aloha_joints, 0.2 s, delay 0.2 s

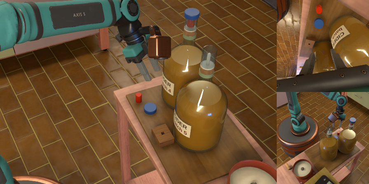R joints -6 -5 115 -31 67 91, 618 -48 193, 14 -46 -88, 96 28 0, 45. Camera 9 -686 975, 46 54 -70, 75 -66 -1
[-0.102, -0.082, 2.001, -0.533, 1.175, 1.588, 0.41]

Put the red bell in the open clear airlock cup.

[-0.138, 0.003, 2.061, -0.316, 1.108, 1.754, 0.41]
